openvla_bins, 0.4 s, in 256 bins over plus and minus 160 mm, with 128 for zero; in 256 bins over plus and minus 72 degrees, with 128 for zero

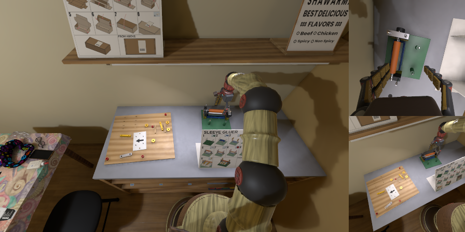R 355 -57 1000, 1 60 80, 17 79 -59, 103. Base. Camera 932, 0 -61 -79

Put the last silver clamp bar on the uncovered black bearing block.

56 153 109 128 114 111 198 128 128 128
